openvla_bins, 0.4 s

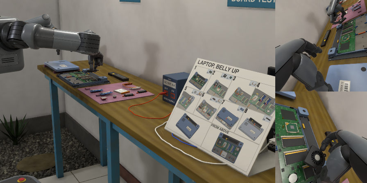R -241 -122 1973, 1 96 27, 30 -26 92, 24, tips 16 19 108, 26 74 109, 6 44 64, -13 42 57. L -467 -260 2255, 24 96 16, -87 14 48, 96, tips 17 13 122, 29 -106 123, 6 -107 125, -18 -107 121. Base. Camera 490, 0 -96 -27

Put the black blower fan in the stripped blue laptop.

101 119 161 127 180 143 25 128 128 128 128 128 128 128 128 128 128 128 128 128 128 128 128 128 128 255 128 128 128 128 128 128 128 128 128 128 128 128 128 128 128
